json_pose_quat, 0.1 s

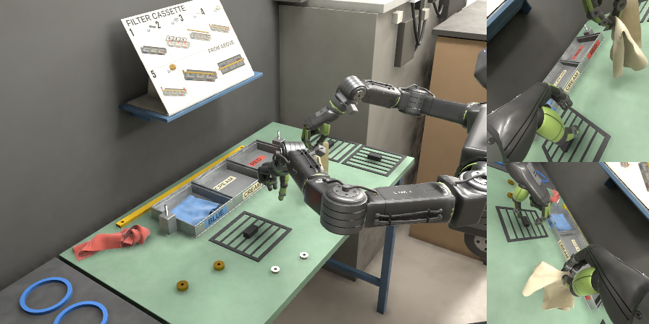R 551 -52 187, 4 2 -100, 86 52 4, 0, tips 15 45 122, 23 57 125, 5 55 124, -10 43 56, -22 42 51. L 582 158 130, 7 -4 -100, -81 57 -8, 39, tips 15 -20 124, 23 -74 125, 6 -74 125, -10 -40 66, -21 -39 60. Base. Camera -11 1257 915, 48 -74 -48, -85 -52 -5
{"right": {"position": [0.551, -0.052, 0.187], "rotation": [0.012, 0.491, 0.871, 0.017], "gripper": 0.000, "thumb": [0.015, 0.045, 0.122], "index": [0.023, 0.057, 0.125], "middle": [0.005, 0.055, 0.124], "ring": [-0.010, 0.043, 0.056], "little": [-0.022, 0.042, 0.051]}, "left": {"position": [0.582, 0.158, 0.130], "rotation": [0.021, -0.460, 0.887, -0.035], "gripper": 0.039, "thumb": [0.015, -0.020, 0.124], "index": [0.023, -0.074, 0.125], "middle": [0.006, -0.074, 0.125], "ring": [-0.010, -0.040, 0.066], "little": [-0.021, -0.039, 0.060]}, "base": [0.000, 0.000, 0.000]}

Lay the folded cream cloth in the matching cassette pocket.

{"right": {"position": [0.550, -0.052, 0.188], "rotation": [0.012, 0.504, 0.864, 0.016], "thumb": [0.018, 0.065, 0.112], "index": [0.021, 0.046, 0.120], "middle": [0.005, 0.044, 0.118], "ring": [-0.010, 0.042, 0.056], "little": [-0.021, 0.041, 0.051]}, "left": {"position": [0.582, 0.158, 0.129], "gripper": 0.040, "thumb": [0.015, -0.019, 0.124], "little": [-0.021, -0.039, 0.059]}}
